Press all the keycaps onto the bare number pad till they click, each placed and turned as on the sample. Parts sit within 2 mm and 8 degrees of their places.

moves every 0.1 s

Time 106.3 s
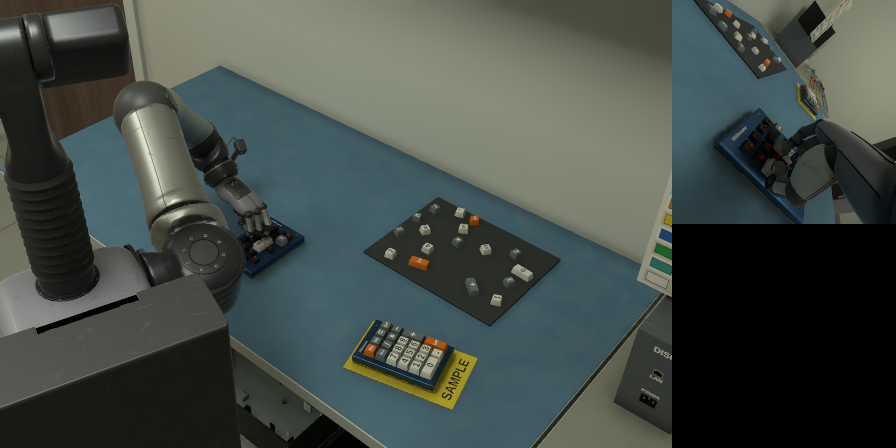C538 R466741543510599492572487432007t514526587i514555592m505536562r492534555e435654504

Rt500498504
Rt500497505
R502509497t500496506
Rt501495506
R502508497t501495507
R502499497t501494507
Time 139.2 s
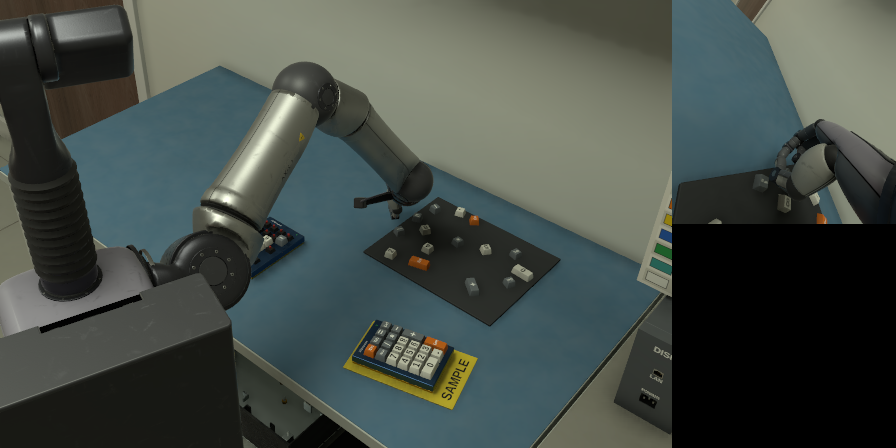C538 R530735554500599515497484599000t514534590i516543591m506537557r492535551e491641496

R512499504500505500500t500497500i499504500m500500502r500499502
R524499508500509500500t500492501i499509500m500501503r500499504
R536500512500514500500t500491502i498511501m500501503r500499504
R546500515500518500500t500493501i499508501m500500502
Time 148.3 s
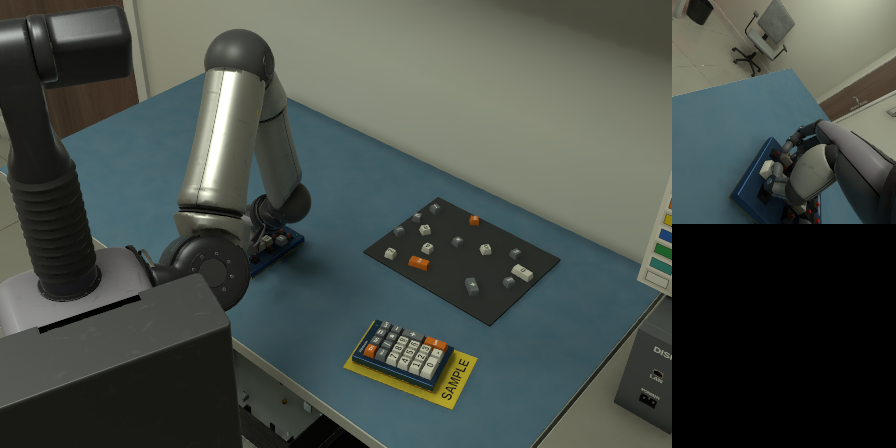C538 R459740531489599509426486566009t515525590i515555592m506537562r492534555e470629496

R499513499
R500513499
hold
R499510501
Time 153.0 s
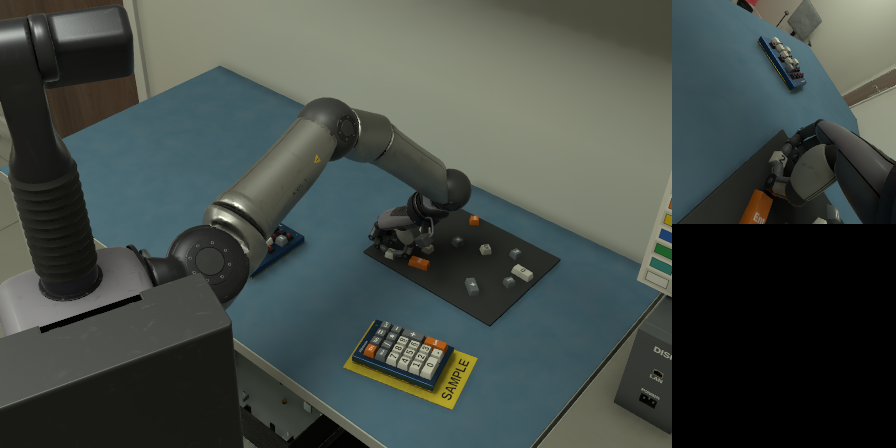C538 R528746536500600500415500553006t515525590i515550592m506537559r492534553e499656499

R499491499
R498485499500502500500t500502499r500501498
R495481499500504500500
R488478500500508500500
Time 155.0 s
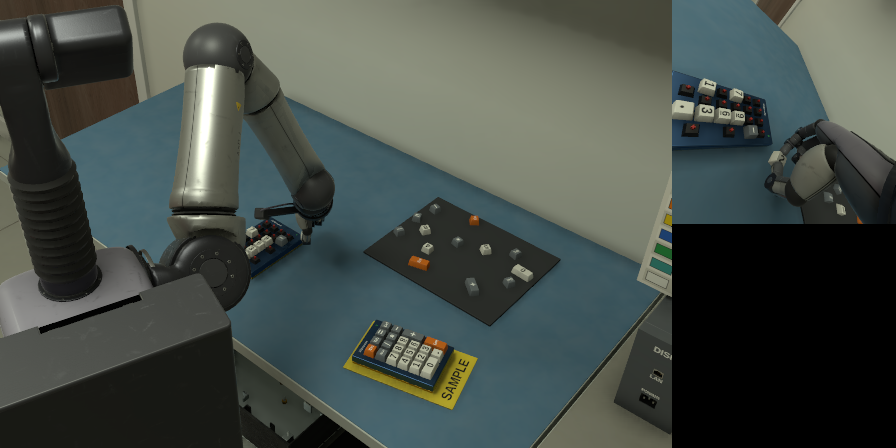C538 R489735535500600500502500600005t515525590i516550592m506537558r492535551e463626493

R466500499500525500500
R466500499500525499500
R466500499500525499500
R466500498500526499500
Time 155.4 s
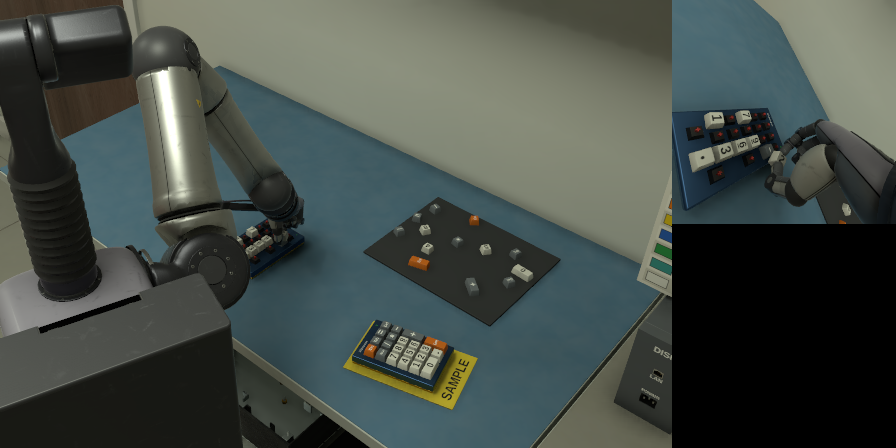C538 R478735535500600500529500596005t515525590i516550592m506537558r492535551e446627492

R466499499500526500500
R466499498500526500500
R466500498500525500500
R469503498500522500500
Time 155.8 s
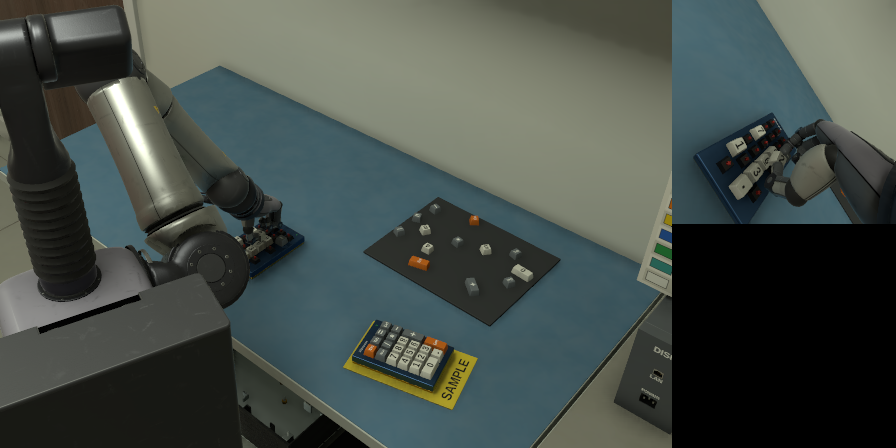C538 R468735535500600499554500584005t515525590i516550592m506537558r492535551e429629486

R474505498500518500500
R482506499500512500500
R489506499500508500500
R494504500
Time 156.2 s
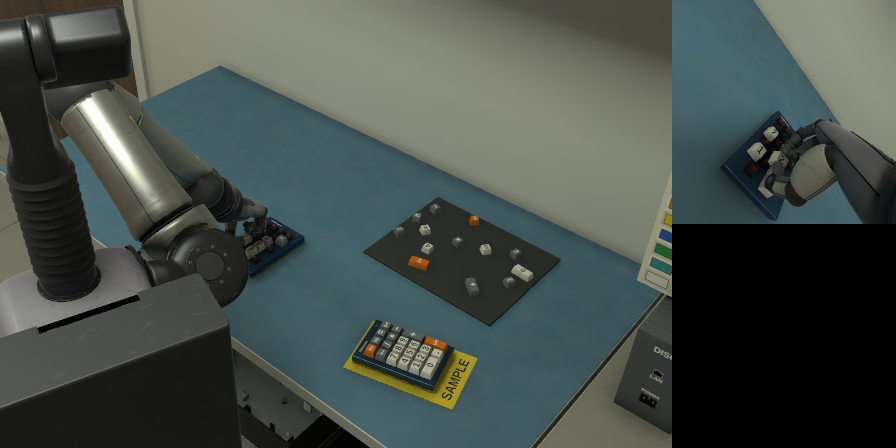C538 R463737534500600499565500576006t515525590i516550592m506537558r492535551e420633482

hold
hold
hold
hold
R499502500501501500500t500501500i500497498m500500499
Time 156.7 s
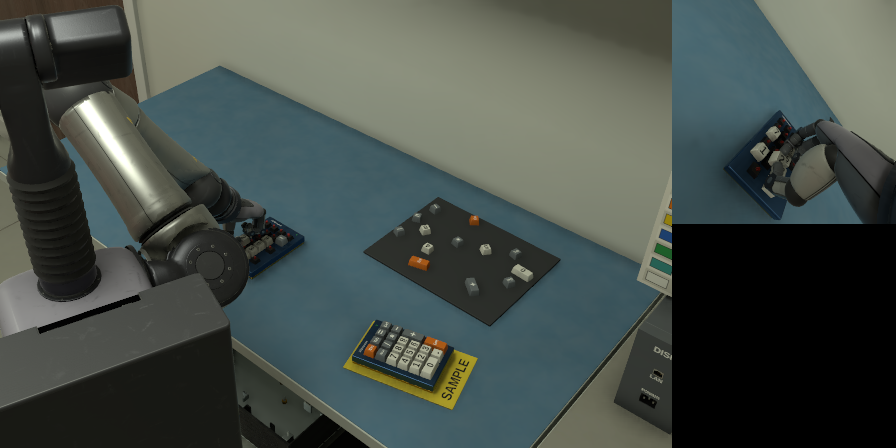C538 R462738535500600499566500575006t515525590i516550592m506537558r492535551e419634482

R499504500501502500500i500498498
R499507500m499500500
R499508500i500498499m500500501r500500501
R500508500
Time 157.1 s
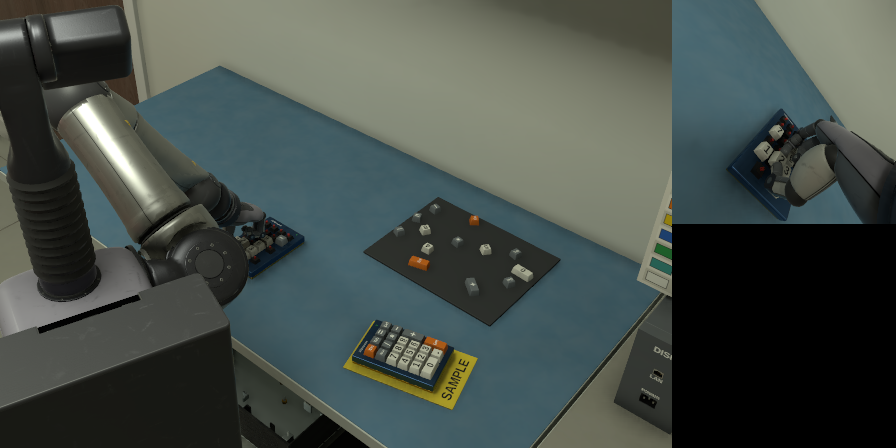C538 R462740535500600500567500574006t515525591i515550591m505537558r492535552e418636483

R500507500t500501500i500499500m500500501
Rt500501500m499500500
Rt500499500i500501500m500500499r500500499
Rt500498500i500503500m500500499
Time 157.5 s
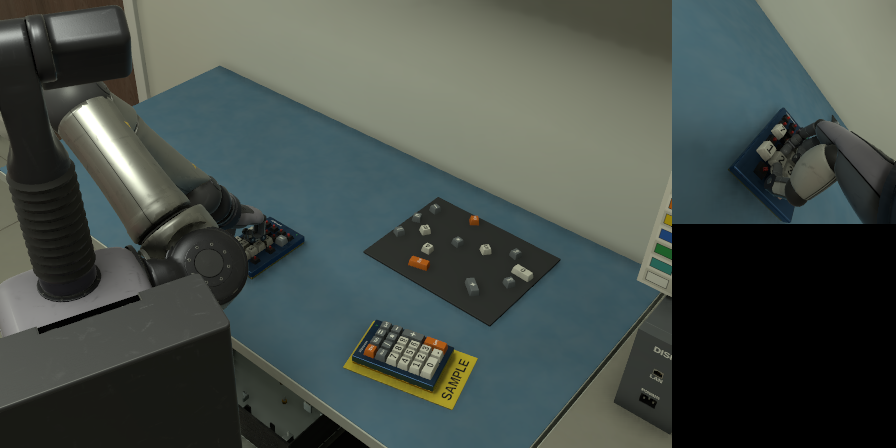C538 R462741535500600500567500574007t515524591i515550591m505537558r492535552e417638484

Rt500498500
hold
R500499499t500501500
R501495498t500501500
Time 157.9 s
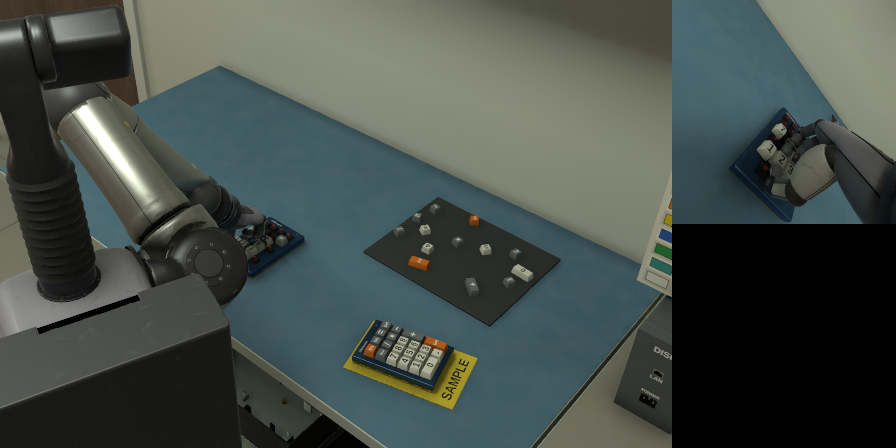C538 R462741535500600500567500574008t515523591i515551591m505537557r492535551e417638484

R502491497i499502501
R502491497i499502501
Rm500500502r500500502
Ri500501500m500500504r500499503
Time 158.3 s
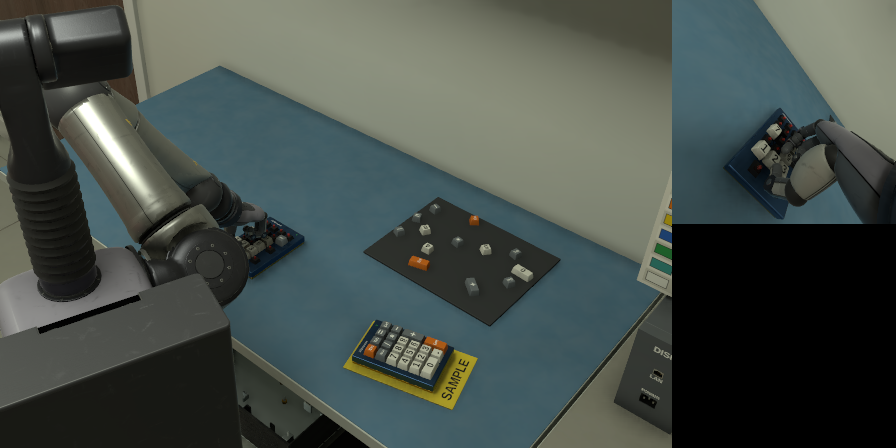C538 R463739534500600500567500574009t515524591i515554592m505537558r492534552e418636483

Rt500501500r500499503
Rm500500502r500500502
Rm500500502r500500502
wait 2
Re506496503
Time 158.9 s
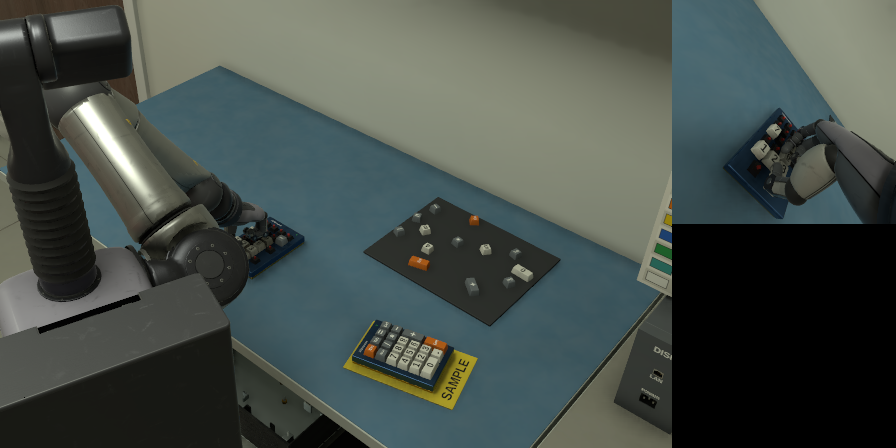C538 R463739534500600500567500574008t515525591i515554592m505536562r492534556e418636483

Re510494504
Re513492505
Re513492504
Re515491504
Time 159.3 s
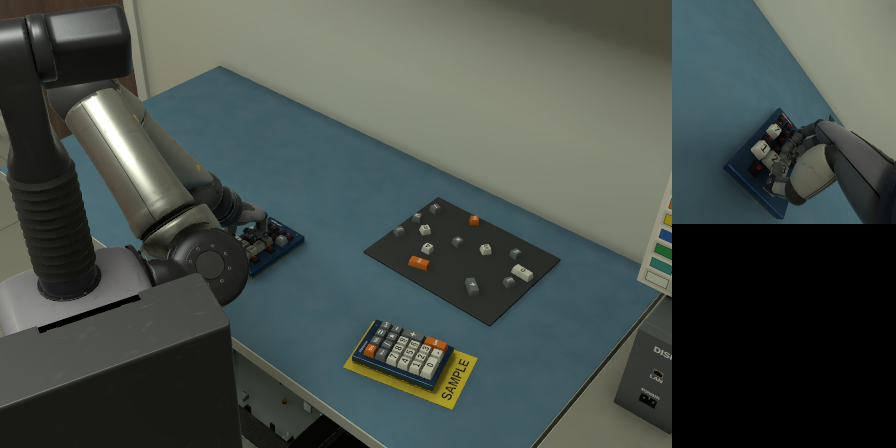C538 R463739534500600500567500574008t515525591i515554592m505536562r492534556e421634484

Re517491505
Re520490506
Re524488507
R502499503504500496500e518494508
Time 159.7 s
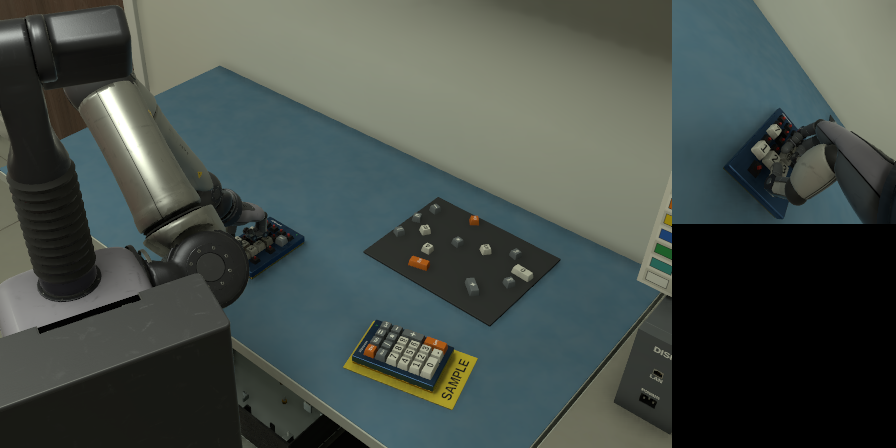C538 R463739534500600500567500574008t515525591i515554592m505536562r492534556e427631486

R505499509509500491500
R505501510510500490500
R503505507
R500509503504500496500
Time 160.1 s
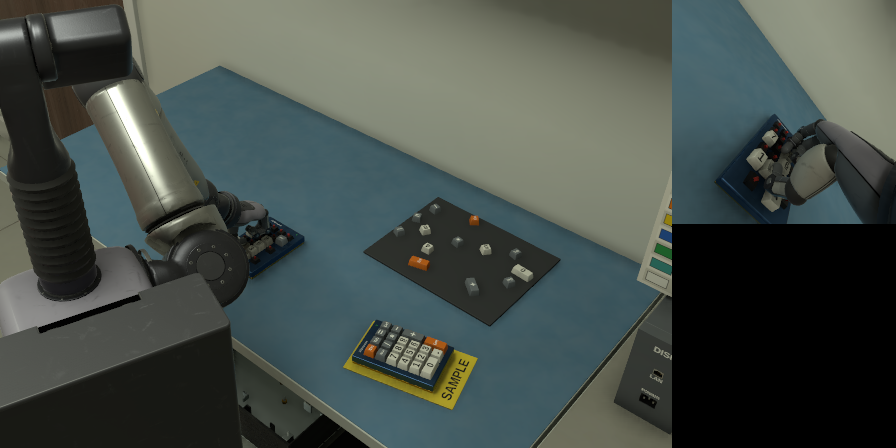C538 R464739537508599509567488573008t515525591i515554592m505536562r492534556e428632488

R499513500
R499514499
R500513500t500498502
hold
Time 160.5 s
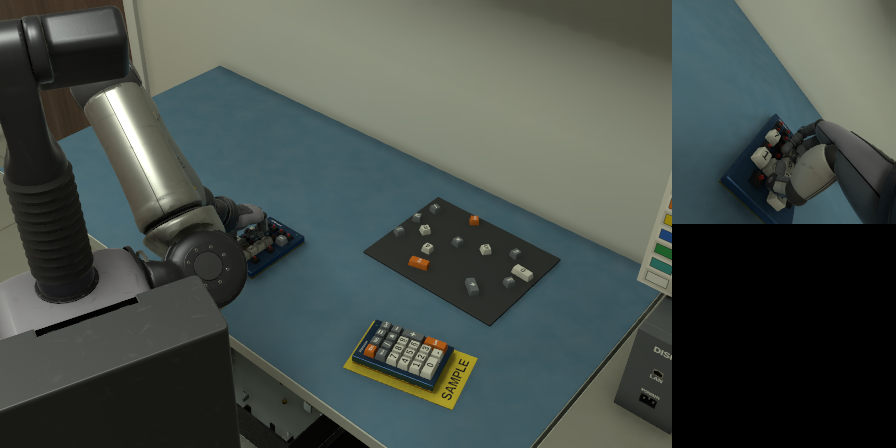C538 R464741537510599511567486573006t514527587i515554592m505536562r492534556e427634489

hold
Rt501496505
Rt501495506
hold
R502502501t501494507
R502493501t501493508
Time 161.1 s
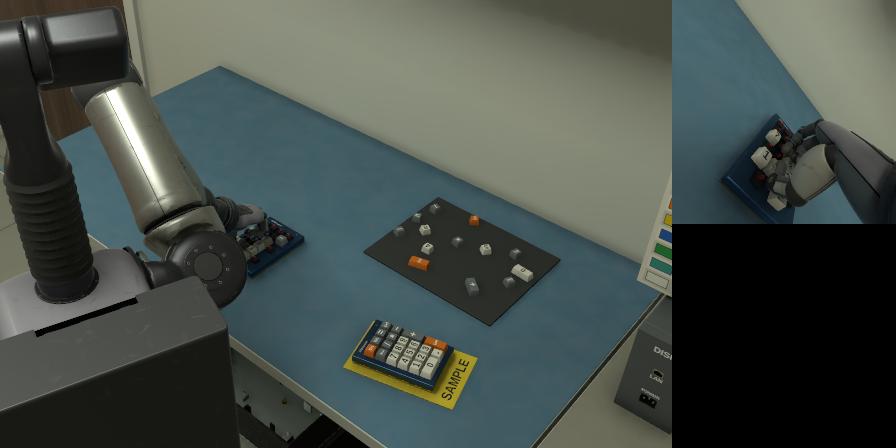C538 R464741537509599511567486573006t514527587i515554592m505536562r492534556e428634489

R510487504499499500500
R519484506499498501500t501493506
R536486510499495501500t500495503
R551490514499493502500t500502499
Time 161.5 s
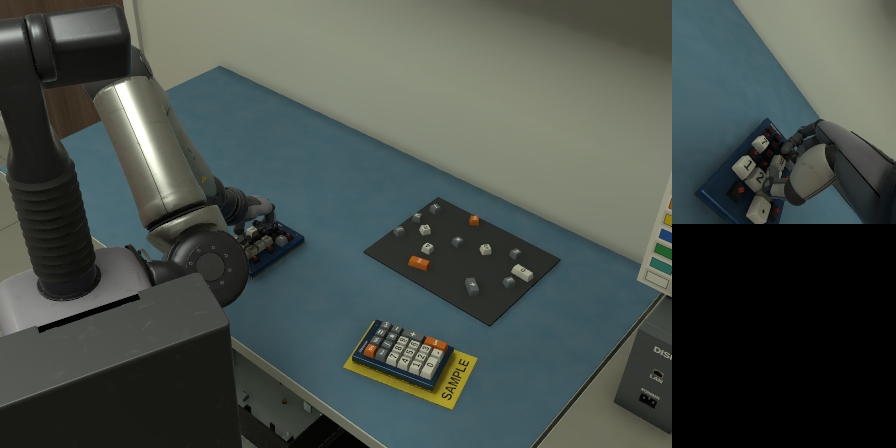C538 R469737539509599509565487575013t515520595i515554592m505536562r492534556e433630489

R563496517498491502500t499504496
R570499519498491502500t499505496
R571500519497491502500
R572499519498491502500
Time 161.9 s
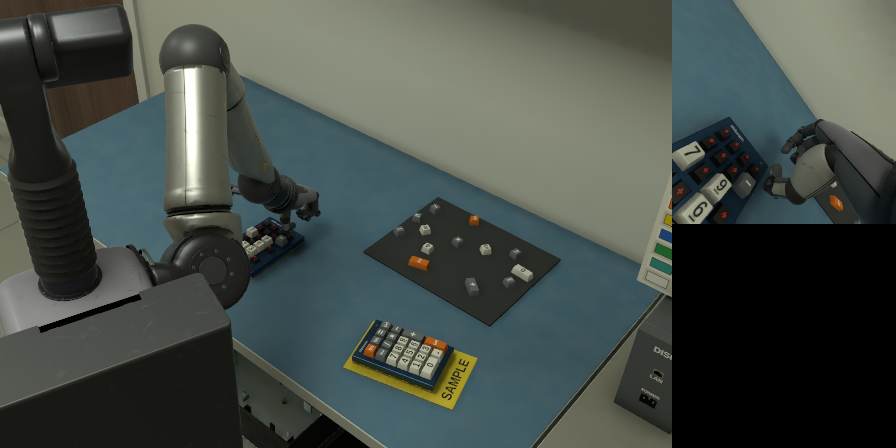C538 R489736545505600508558491581009t514524591i515554592m505536562r492534556e459627495

R572499519498490502500
R572499519497490501500
R572500518497490501500
R572500519497491501500
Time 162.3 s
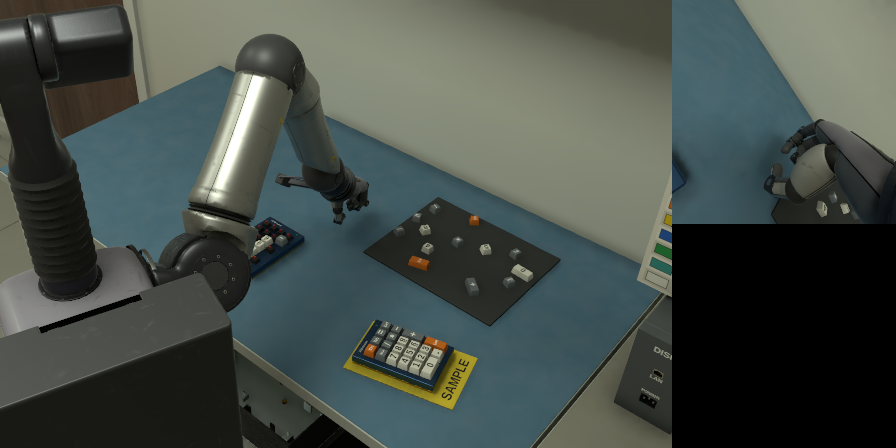C538 R511736552502600505549495587008t514524591i515554592m505536562r492534556e483630493

R572501519497491501500
R572504519497491501500
R565508516497492501500
R555511513498493501500
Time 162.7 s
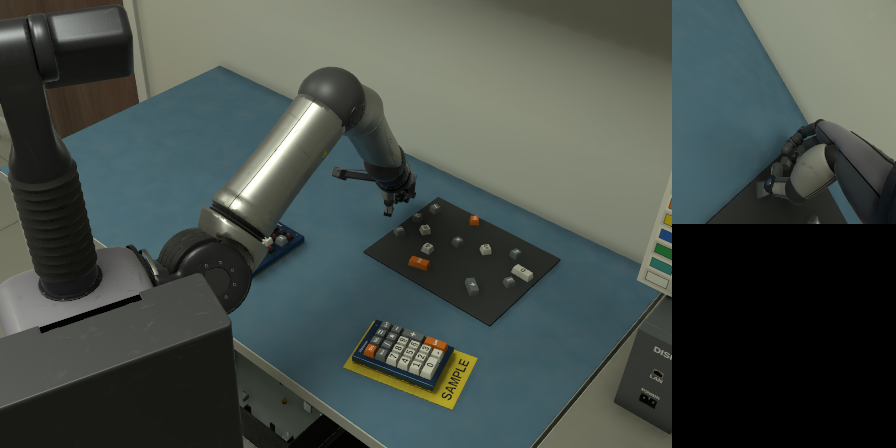C538 R533737558500600501541499591008t514524591i515554592m505536562r492534556e502641488

R540511510499495500500
R526510507
R515507504500498499500
R507505501
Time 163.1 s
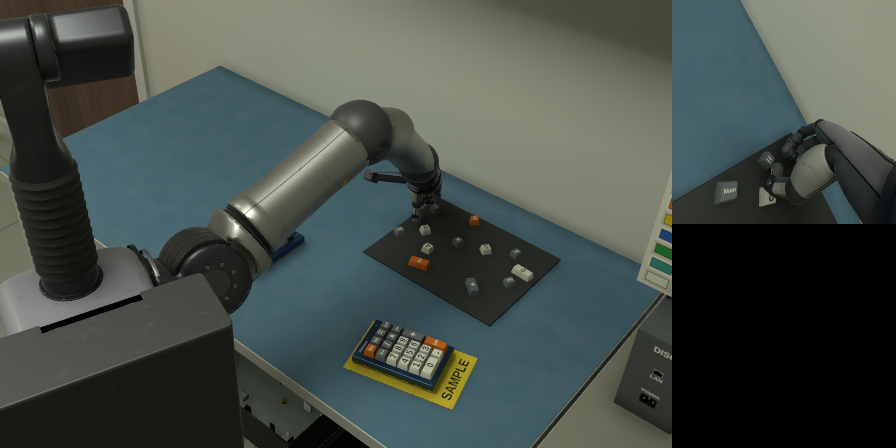C538 R544741561500600500536500593008t514524591i515554592m505536562r492534556e510651487

hold
R500501499500500500500
hold
hold
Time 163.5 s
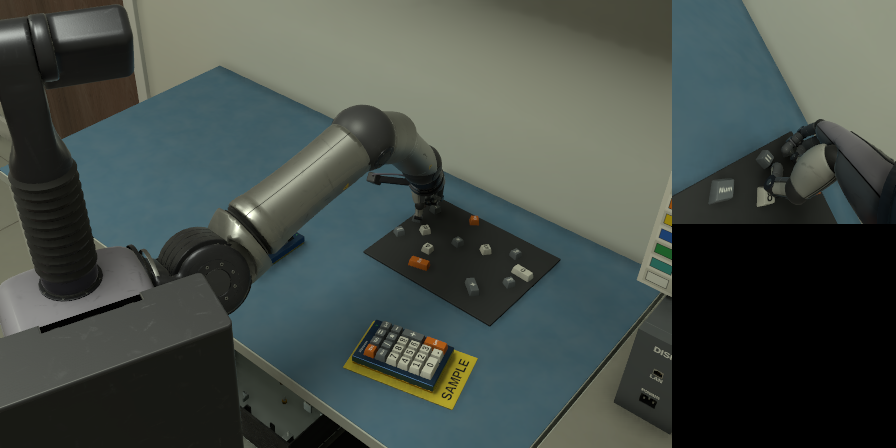C538 R545741561500600500536500593008t514524591i515554592m505536562r492534556e511652486

R496505500
R493509501
R493512501
R495511501
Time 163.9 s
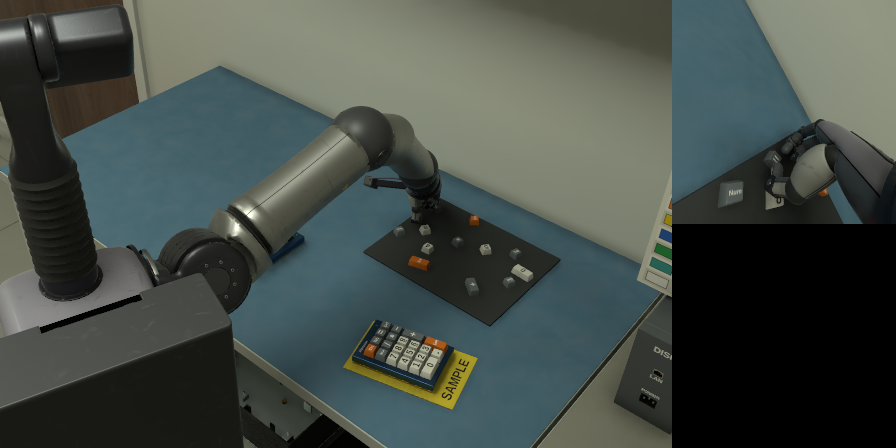C538 R543744562500600500536500593008t514524591i515554592m505536562r492534556e510653487

R498508500
hold
hold
Rt500502500i500496500
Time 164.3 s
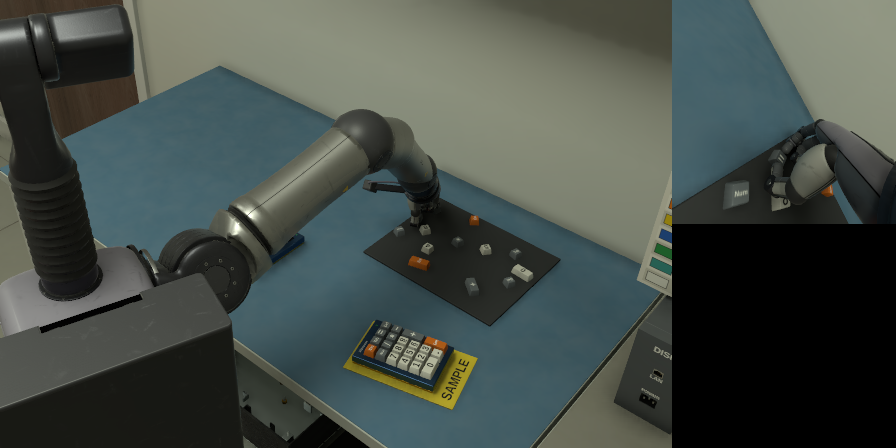C538 R543746562500600500536500593008t514525591i515554592m505536562r492534556e510654488

Rt500503500i500495500
Ri500495500
Rt500501500
Rt500500498i500498498m500500499r500500499
Rt500501498m500500498r500500498
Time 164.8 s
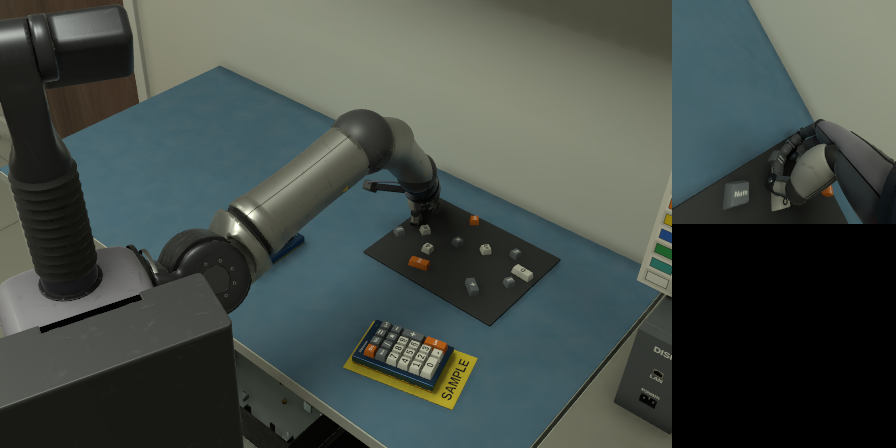C538 R543746562500600500536500593005t514526591i515551592m505536562r492534556e511654488

Rt501502498i501497498m500500497r500500497
R499496499m500500497
R499491499r500500498
R498485499500498500500t500502500m500500498r500501498
